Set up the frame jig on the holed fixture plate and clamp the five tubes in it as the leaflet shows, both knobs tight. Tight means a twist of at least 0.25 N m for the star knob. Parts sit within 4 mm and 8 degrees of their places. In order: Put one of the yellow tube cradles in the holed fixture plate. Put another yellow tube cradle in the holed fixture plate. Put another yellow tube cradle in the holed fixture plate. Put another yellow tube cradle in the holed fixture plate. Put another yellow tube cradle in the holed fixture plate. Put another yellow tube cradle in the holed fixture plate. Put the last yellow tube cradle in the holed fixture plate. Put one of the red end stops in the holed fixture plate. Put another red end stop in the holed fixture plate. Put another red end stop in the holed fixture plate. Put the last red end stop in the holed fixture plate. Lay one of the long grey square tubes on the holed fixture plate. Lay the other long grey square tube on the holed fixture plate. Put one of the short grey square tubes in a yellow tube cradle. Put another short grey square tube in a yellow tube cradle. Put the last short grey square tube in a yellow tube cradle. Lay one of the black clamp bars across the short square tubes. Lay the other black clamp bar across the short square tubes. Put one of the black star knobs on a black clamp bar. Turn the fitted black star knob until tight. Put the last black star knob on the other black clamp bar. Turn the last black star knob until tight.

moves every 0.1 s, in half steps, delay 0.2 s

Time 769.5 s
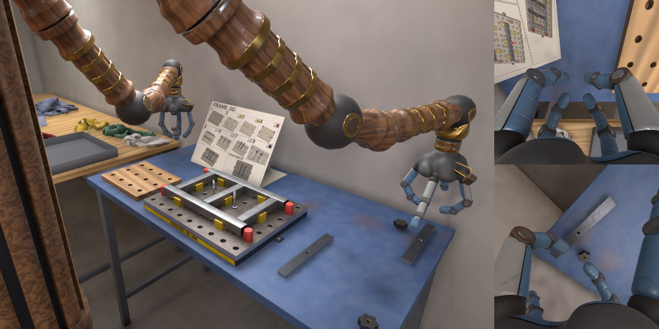C523 R633617453499600500426500567042t500469663i645500659m500531663r356500660e541540403 L425613604500600500505500400042t500531679i531500679m500470679r469500679e413558501

R498540499e508530506 L499540498e502536506
R498538499e505530505 L499540498e502536506
R498534499e505530505 L498536499e504534507
R498528499e505532505 L498528499e504534507
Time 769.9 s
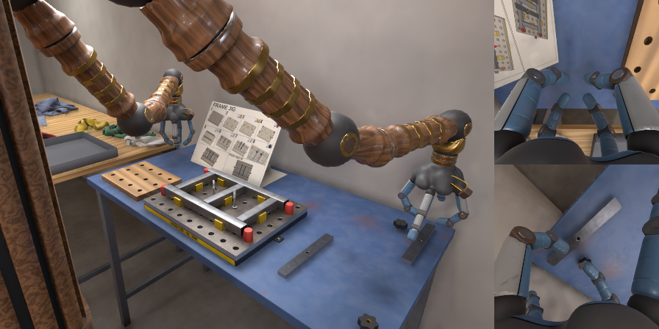C523 R633627453499600500426500567042t500469663i645500659m500531663r356500660e541549403 L425622604500600500505500400042t500531679i531500679m500470679r469500679e413567501

R496516499e505522505 L498516499e504524507
hold
hold
hold
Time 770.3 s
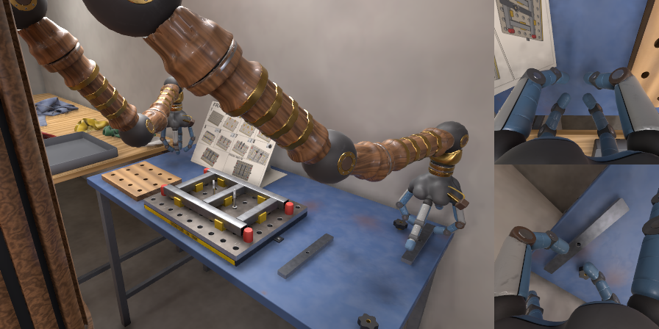C523 R633633453499600500426500567042t500469663i645500659m500531663r356500660e541557402 L425629604500600500505500400042t500531679i531500679m500470679r469500679e413575501

R498500499 L498502499
hold
R498504499
R496520499
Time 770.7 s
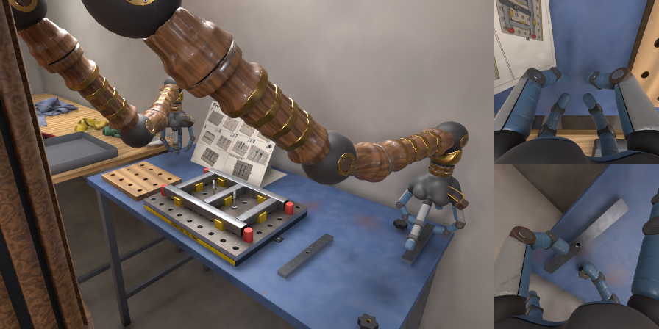C523 R633633453499600500426500567042t500469663i645500659m500531663r356500660e541557403 L425629604500600500505500400042t500531679i531500679m500470679r469500679e413575501

R492536500
R492546502501500498500
R494548500
R494540500
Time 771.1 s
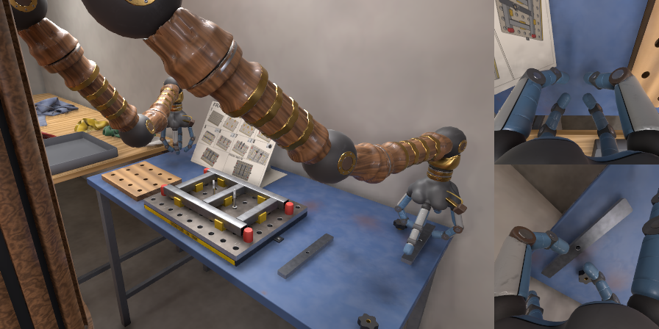C523 R632638453499600500426500567042t500469663i645500659m500531663r356500660e541557403 L425629604500600500505500400042t500531679i531500679m500470679r469500679e413575501

R496526499
R498510499
R497502497
hold
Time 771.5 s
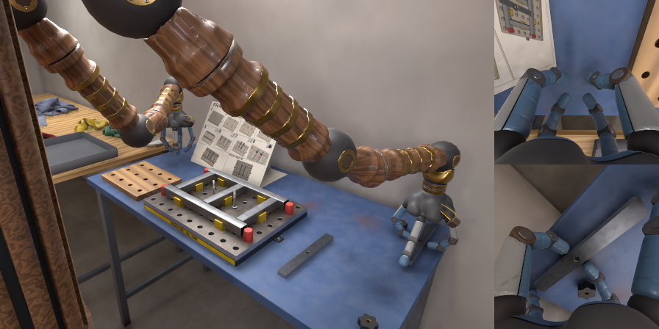C523 R632647454500600500426500567041t500470662i645500659m500530662r356500660e541556404 L425629604500600500505500400042t500531679i531500679m500470679r469500679e413575501

Rt500504501i501500499m500496501r498500498
hold
Rt500504501m500496501
Rt500504501m500496501
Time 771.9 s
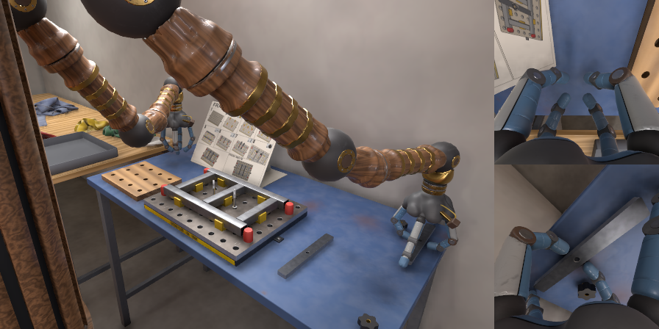C523 R632647454500600500426500567039t500470662i645500659m500530662r357500660e541556404 L425629604500600500505500400042t500531679i531500679m500470679r469500679e413575501

Rt500504501m500496501
Rt500504500m500496500
Rt500504500m500495500
Rt500501499m500498499
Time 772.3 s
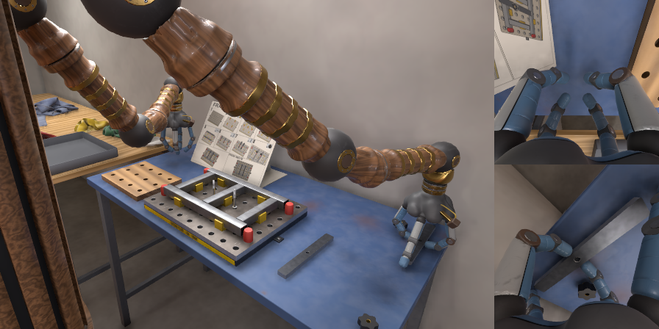C523 R632647454500600500426500567027t500477663i644500659m500524662r357500661e541556404 L425629604500600500505500400042t500531679i531500679m500470679r469500679e413575501

Rt500506495i499500501m500490493r500500499
Rt500511491i495500504m500482486r503500503
Rt500514490i492500507m500479484r506500505
Ri491500507m500480486r508500506
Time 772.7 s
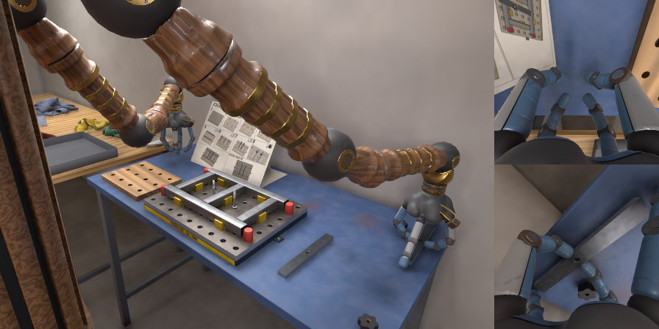C523 R632647454500600500426500567022t500479661i642500661m500521661r359500662e541556404 L425629604500600500505500400042t500531679i531500679m500470679r469500679e413575501

R497496497t500513492r509500507
R497490497i492500506r510500507
R497486497i492500506
R498488499t500514490i492500506m500478484r508500506
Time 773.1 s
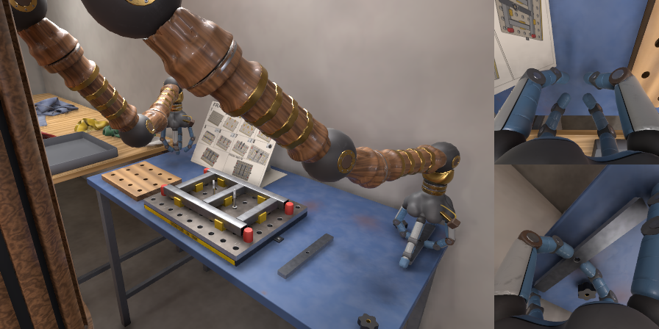C523 R632647454500600500426500567022t500480662i639500663m500521662r361500664e541556404 L425629604500600500505500400042t500531679i531500679m500470679r469500679e413575501

R496492499i492500505r508500505
hold
Ri493500504r505500503
R498494499i492500505r507500505 L498496499
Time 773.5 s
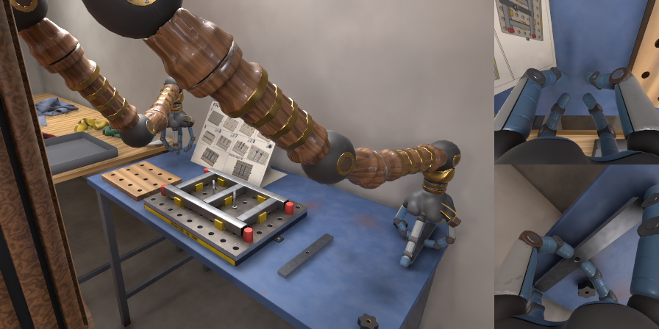C523 R632646453500600500426500567022t500480662i633500668m500521662r368500669e541557403 L425629604500600500505500400042t500531679i531500679m500470679r469500679e413575501

R498486499i492500505r508500505e508478508 L498488499e504486507
R498472499i492500505r506500504e508464508 L499476498e504470507
R498456499i492500505r503500502e508450508 L499462498e502458506
R498440499r505500503e508448506 L498452499e502452508
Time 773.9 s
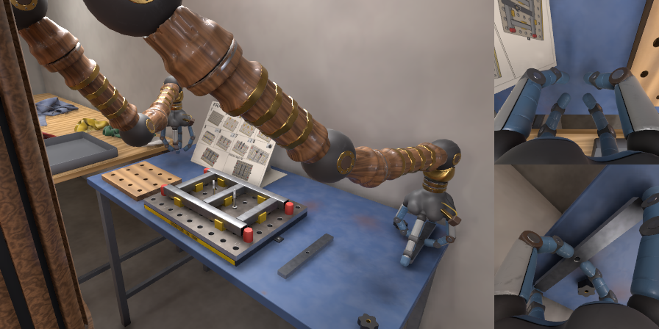C523 R632645453500600500426500567022t500480663i632500669m500521663r369500669e541557403 L425627604500600500505500400042t500531679i531500679m500470679r469500679e413575501

R495436497e505450505 L496448499e504452509
R495446497e508448506 L496454499e504454507
R498454499e510444508 L498460499e504454507
R498454501i492500505m500478483r507500504e511444510 L498462499e504454507
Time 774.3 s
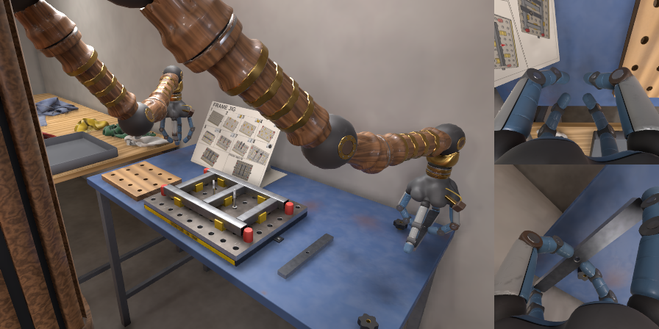C523 R632633453500600500426500567022t500480663i631500669m500521663r369500669e540549403 L425616604500600500505500400042t500531679i531500679m500470679r469500679e414566502

R498454501e508446508 L498460499e502454508
R496452499e508448508 L498458499e502454508
R495450497r508500505e508448506 L498458499e502454508
R496452499e510446508 L498460499e504454507
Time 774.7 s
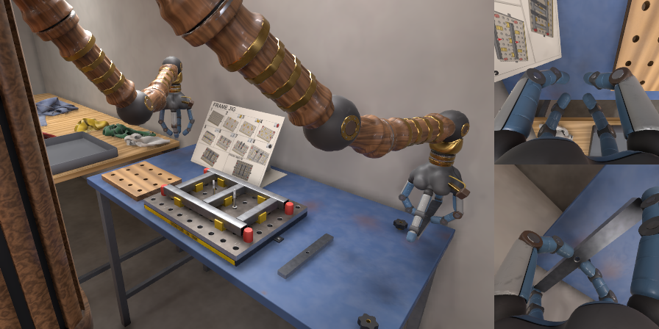C523 R632625454500600500426500567022t500480663i631500669m500521663r369500669e540540403 L425607604500600500505500400042t500531679i531500679m500470679r469500679e414557502

R498456499e510444508 L496462499e504456507
R498458499e510446508 L498462499e502456508
R496462499e509446510 L498468499e502456506
R496474499e509452510 L498480499e502464506
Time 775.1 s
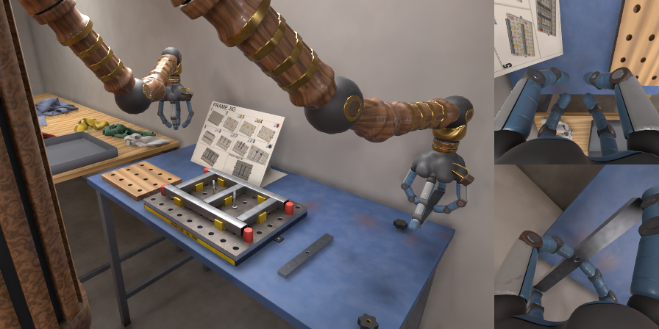C523 R632616453500600500426500567022t500480663i631500669m500521663r369500669e540531403 L425599604500600500505500400042t500531679i531500679m500470679r469500679e414548502

hold
hold
hold
hold
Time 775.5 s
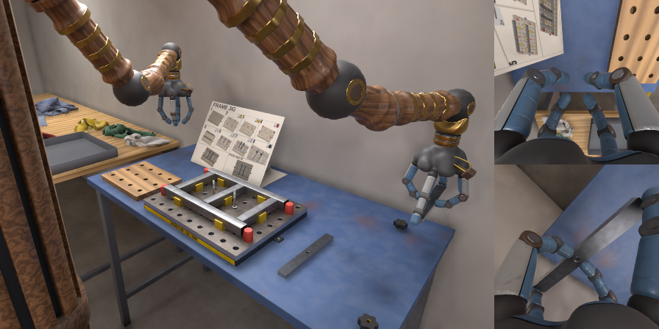C523 R632613454500600500426500567022t500480663i631500669m500521663r369500669e541524403 L425595604500600500505500400042t500531679i531500679m500470679r469500679e413542501

hold
R480492501
R463492508
R444494516
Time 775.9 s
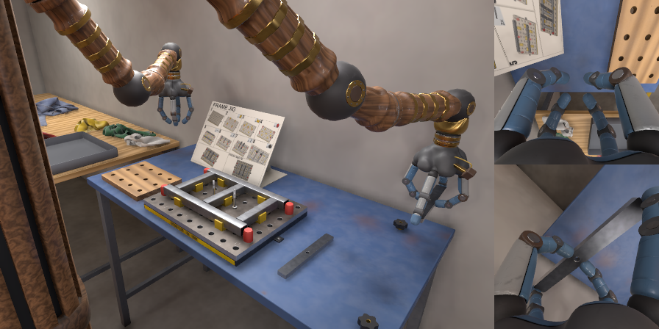C523 R632612454500600500426500567021t500480663i631500669m500521663r369500669e540524403 L425595604500600500505500400042t500531679i531500679m500470679r469500679e413542501

R431492522
R414494526
R401494532
R395496533
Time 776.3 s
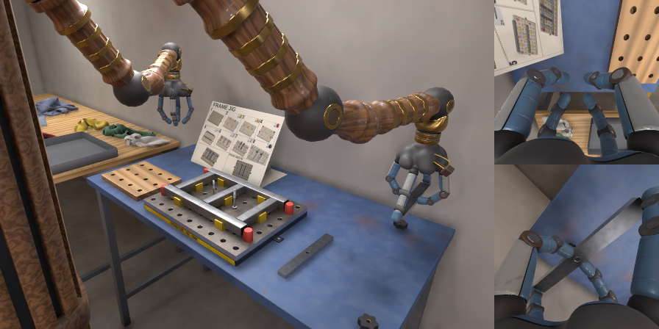C523 R619612458501600500426500568021t500480663i631500669m500521663r369500670e531534401 L425595604500600500505500400042t500531679i531500679m500470679r469500679e413542501

R395496533
R397496533
R397496533
R397496533
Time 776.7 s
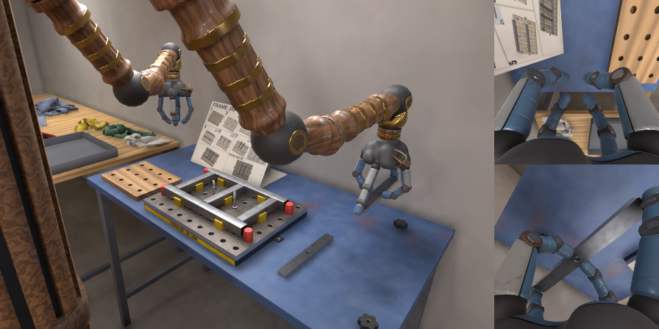C523 R596612465501600500426501568021t500480663i631500669m500521663r369500670e515546399 L425595604500600500505500400042t500531679i531500679m500470679r469500679e413542501

R397496533
R395496533
R394496531
R396496531
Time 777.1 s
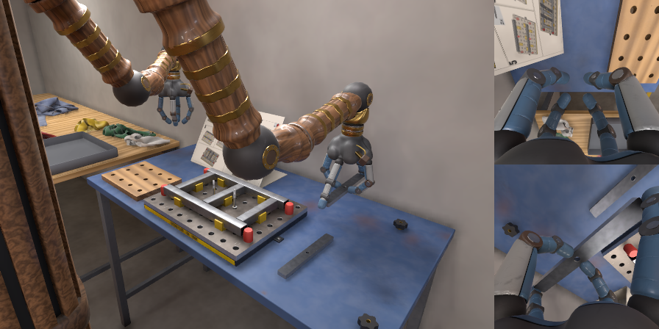C523 R573612473501600500426501568021t500480663i631500669m500521663r369500670e502552397 L425595604500600500505500400042t500531679i531500679m500470679r469500679e413542501

R399496532501500502500
R399496532
R397496533
R397496533
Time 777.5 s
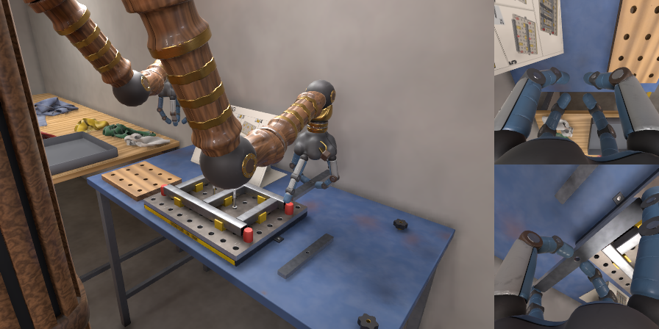C523 R550612480501600500426500568021t500480663i631500669m500521663r369500670e492557395 L425595604500600500505500400042t500531679i531500679m500470679r469500679e413542501

R398496530
R398496530
R398496530
R398496530
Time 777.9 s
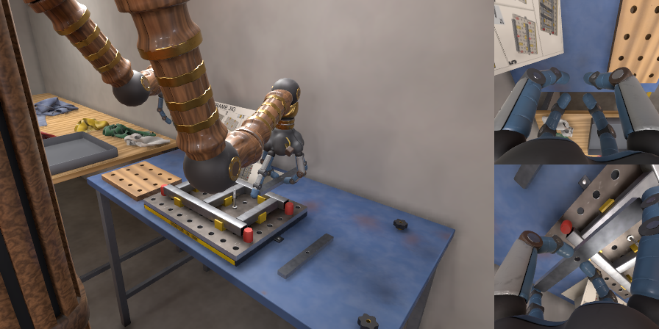C523 R527612488501600500426501568021t500480663i631500669m500521663r369500670e484559394 L425595604500600500505500400042t500531679i531500679m500470679r469500679e413542501

R398494530
R398496530
R400498530
R400500530
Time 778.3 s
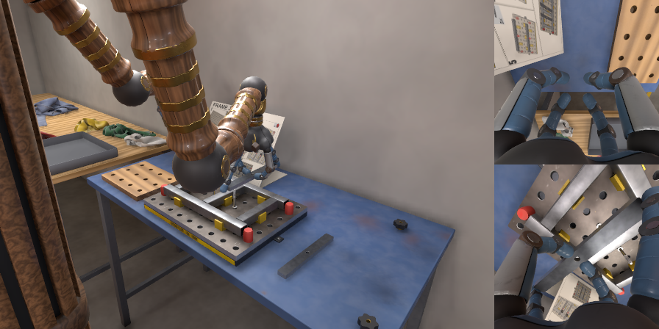C523 R501612497501600500426501568021t500480663i631500669m500521663r369500670e478559396 L425595604500600500505500400042t500531679i531500679m500470679r469500679e413542501

R404502529
R416506526
R433510519
R455512512
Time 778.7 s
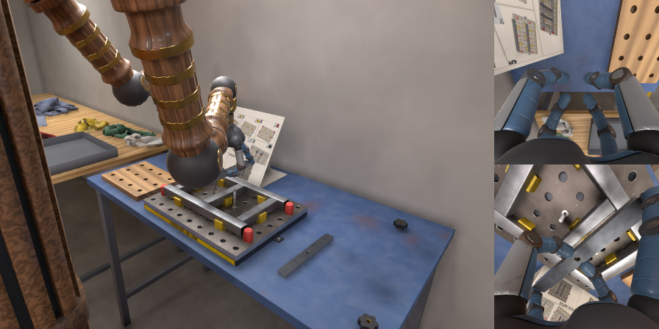C523 R480614504501600500426501568021t500480663i631500669m500521663r369500670e475558400 L425595604500600500505500400042t500531679i531500679m500470679r469500679e413542501

R476514504
R490508501
hold
hold
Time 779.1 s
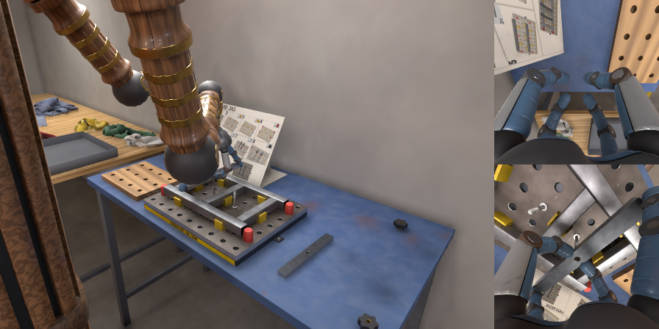C523 R473618506501600500426501568021t500480663i631500669m500521663r369500670e474558401 L425595604500600500505500400042t500531679i531500679m500470679r469500679e413542501

hold
hold
R503494495
hold
hold
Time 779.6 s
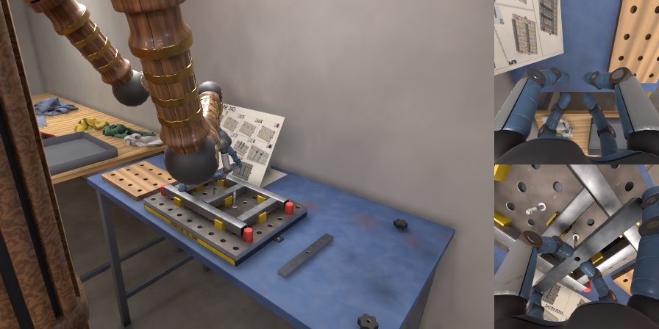C523 R473618506500600500426500568021t500480663i631500669m500521663r369500670e474558401 L425595604500600500505500400042t500531679i531500679m500470679r469500679e413542501

hold
R503500497
R503506497498500501500
R503508495
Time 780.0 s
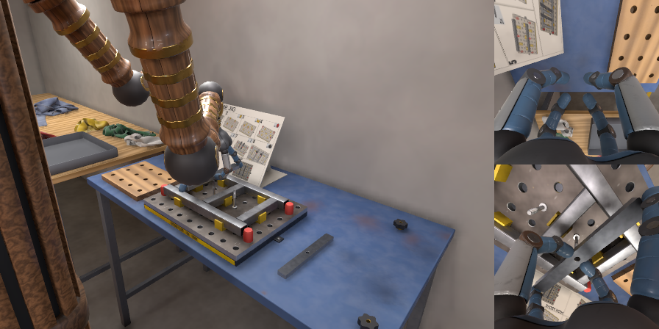C523 R474618506500600500426500568021t500480663i631500669m500521663r369500670e474558401 L425595604500600500505500400042t500531679i531500679m500470679r469500679e413542501

R501506496
R499508496
R499510498
hold
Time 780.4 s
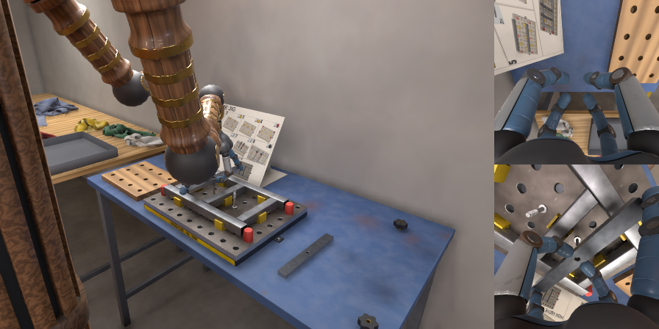C523 R474621505500600499426501568021t500480663i631500669m500521663r369500670e474558401 L425595604500600500505500400042t500531679i531500679m500470679r469500679e413542501

hold
hold
hold
R499504496
R499512496
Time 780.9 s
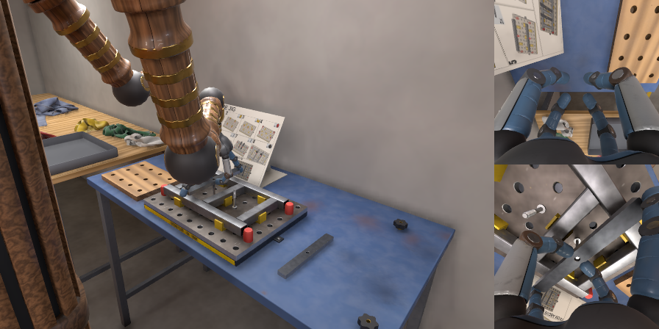C523 R474622505500600499426501568021t500480663i631500669m500521663r369500670e474558401 L425595604500600500505500400042t500531679i531500679m500470679r469500679e413542501

R499514496
R501514498
R501512498
R499510498t500510492i494500504m500482487r506500503
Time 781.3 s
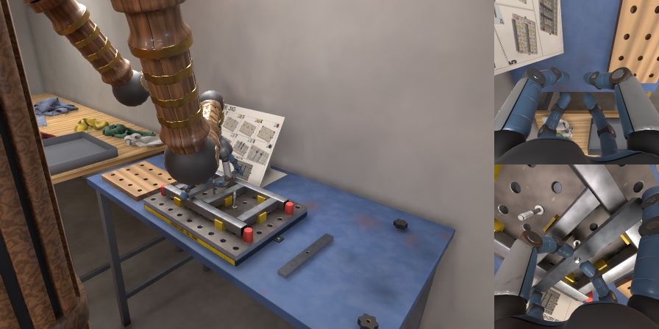C523 R474625505500600499426501568021t500480663i631500669m500521663r369500670e474558401 L425595604500600500505500400042t500531679i531500679m500470679r469500679e413542501

Rt500504497i498500501m500494496r502500501
Rt500499500i499500500m500501500r499500500
Rt500499500r501500501
Rt500498500m500502500r501500501
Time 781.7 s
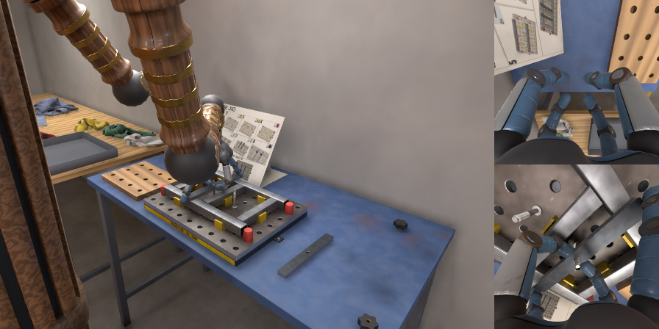C523 R474628506500600499426500568022t500479663i632500669m500521663r370500669e474558401 L425595604500600500505500400042t500531679i531500679m500470679r469500679e413542501

Ri498500501m500502500
Rt500495499i502500499m500505499r499500499
Rt500492500i508500495m500508500r493500495
Ri511500492m500506500r491500493
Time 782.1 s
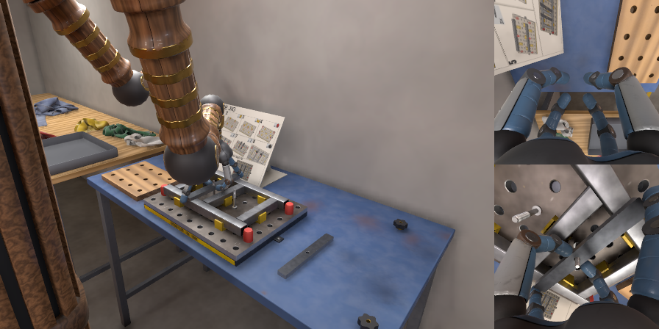C523 R474628505500600499426500568027t500477663i632500668m500524663r367500668e474558401 L425595604500600500505500400042t500531679i531500679m500470679r469500679e413542501

Rt500497500i510500492r489500491
Rr495500495
Rr495500496
R501496498i502500498r495500496
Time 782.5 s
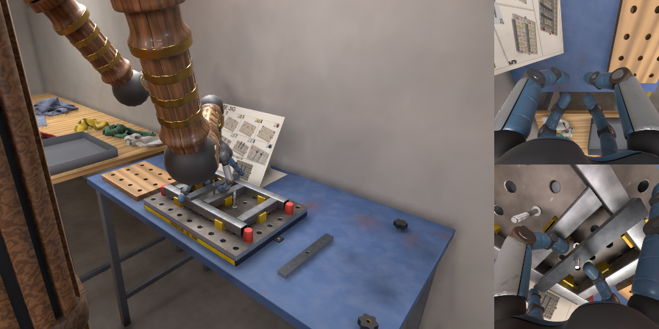C523 R474628505500600499426500568041t500469663i642500661m500530663r360500663e474558401 L425595604500600500505500400042t500531679i531500679m500470679r469500679e413542501

R501490498r497500497
R501482496r497500497
R499474496r498500498
R499468498
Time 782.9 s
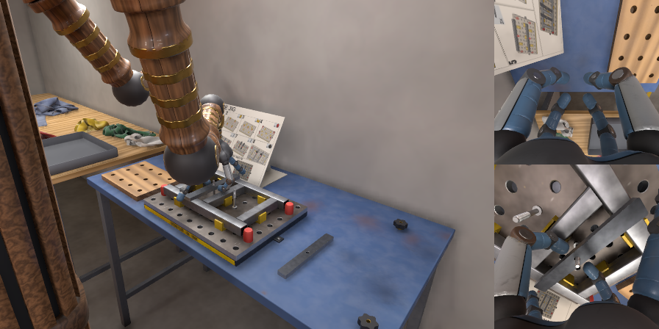C523 R474627505500600499426500568041t500469663i645500658m500531663r356500659e474558401 L425595604500600500505500400042t500531679i531500679m500470679r469500679e413542501

R503466495
R512466489
R531470467
R552478447
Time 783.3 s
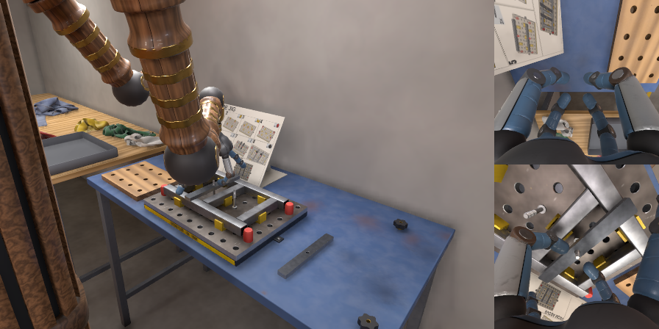C523 R474621505500600499426500568041t500469663i646500658m500531663r354500658e474558401 L425595604500600500505500400042t500531679i531500679m500470679r469500679e413542501

R569486433500502500500
R576492427
R576496425
R576498427
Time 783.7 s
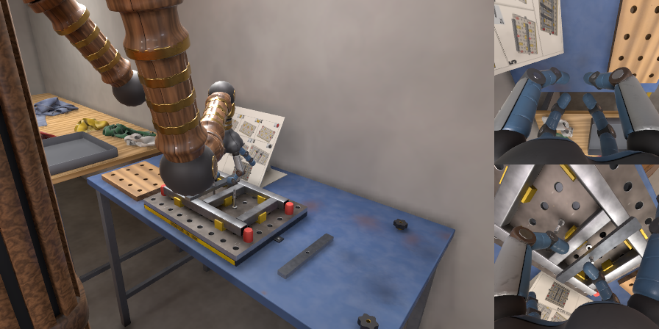C523 R485616495500600500427500568041t500469663i646500658m500531663r354500658e473561392 L425595604500600500505500400042t500531679i531500679m500470679r469500679e414542501

R578500426
R578502426
R578500424500502500500
R578500424
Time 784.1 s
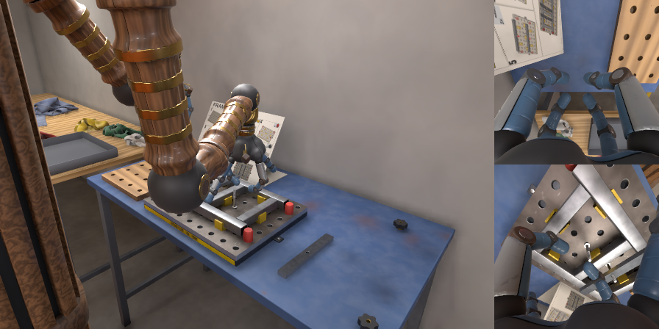C523 R502615479499600500427499568041t500469663i646500658m500531663r354500658e470563381 L425595604500600500505500400042t500531679i531500679m500470679r469500679e413542502

R576500425498502499500
R576502427
R576506427499502498500
R576510427
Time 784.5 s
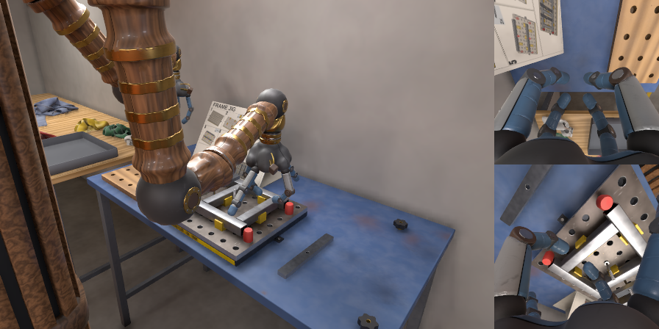C523 R519615463499600500427499569041t500469663i646500658m500531663r354500658e467564374 L425595604500600500505500400042t500531679i531500679m500470679r469500679e413542502

R573522430
R569534433
R556550444
R539558461499502498500
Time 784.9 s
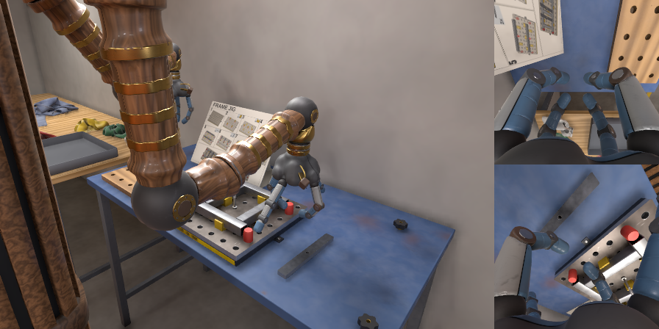C523 R538620446499600500428499569041t500469663i646500658m500531663r354500658e467564371 L425595604500600500505500400042t500531679i531500679m500470679r469500679e413542502

R521552478
R508538490
R501520498
hold
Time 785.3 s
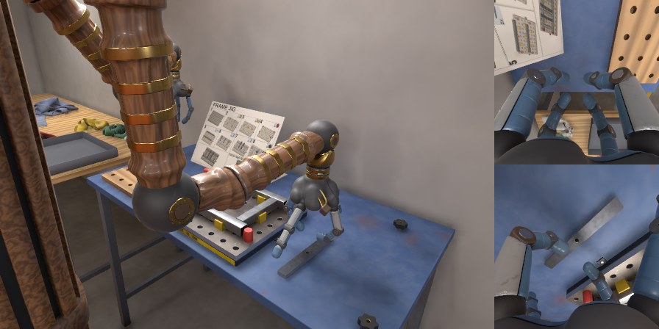C523 R546630438499600500429499570041t500469663i646500658m500531663r354500658e467564370 L425595604500600500505500400042t500531679i531500679m500470679r469500679e413542502

hold
R498498499
hold
hold
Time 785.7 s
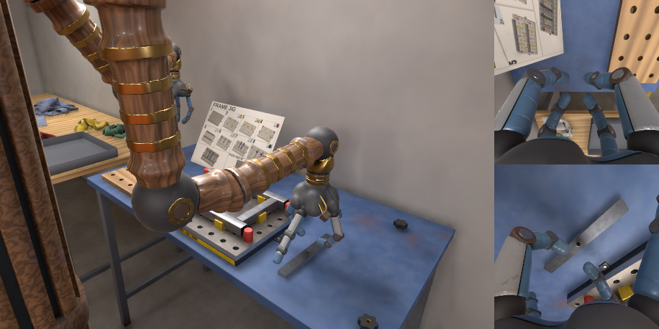C523 R546633438500600500429500570041t500469663i646500658m500531663r354500658e467564370 L425595604500600500505500400042t500531679i531500679m500470679r469500679e413542502

hold
R498500501
hold
hold
hold
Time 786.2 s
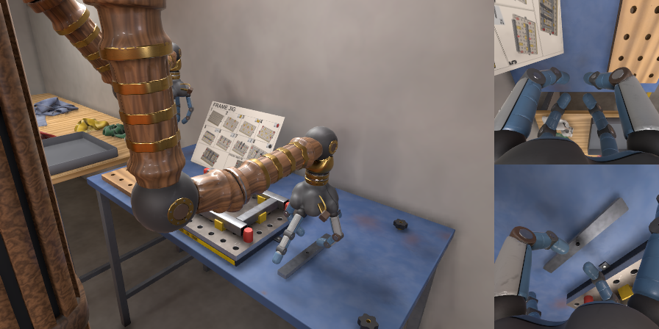C523 R546633439500600500429500570041t500469663i646500658m500531663r354500658e467564370 L425595604500600500505500400042t500531679i531500679m500470679r469500679e413542502

R499516496
R497536497
R496548499
R496550501
R498542499
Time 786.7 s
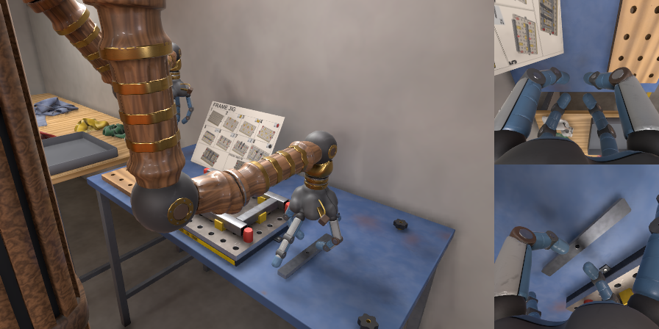C523 R546637438500600500429500570041t500469663i646500658m500531663r354500658e467564370 L425595604500600500505500400042t500531679i531500679m500470679r469500679e413542502

R499532498
R499518498
hold
Rt500502501m499498501
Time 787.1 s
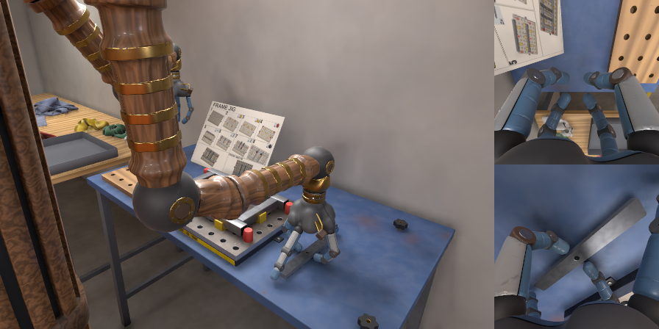C523 R545647439500600500429500570041t500469663i646500658m500531663r354500658e467564370 L425595604500600500505500400042t500531679i531500679m500470679r469500679e413542502

R499502496500502500500t500504501m500496501
Rt500504501
Rt500504500m500495500
R497502497t500504500m500495500
